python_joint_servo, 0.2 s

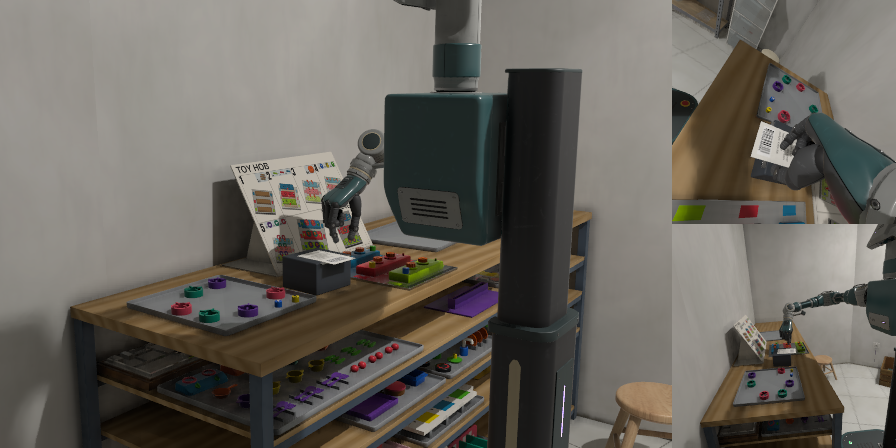R joints 72 76 -80 98 116 -62 -60, 476 -290 122, -1 0 -100, 31 95 -1, 14, tips 15 26 125, 15 68 126, 6 43 74, -10 40 66, -21 39 59. Torso joints 687. Base. Camera -500 1061 484, 58 -79 -20, -80 -59 0
arm.servo_j([1.252, 1.329, -1.391, 1.716, 2.022, -1.082, -1.041])
arm.gripper.move(0.014)
arm.move_thumb(0.015, 0.026, 0.125)
arm.move_index(0.015, 0.068, 0.126)
arm.move_middle(0.006, 0.043, 0.074)
arm.move_ring(-0.010, 0.040, 0.066)
arm.move_little(-0.021, 0.039, 0.059)
torso.move(0.687)
base.move(0.000, 0.000, 0.000)

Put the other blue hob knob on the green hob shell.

arm.servo_j([1.251, 1.259, -1.388, 1.795, 1.935, -1.026, -0.884])
arm.move_index(0.015, 0.067, 0.125)
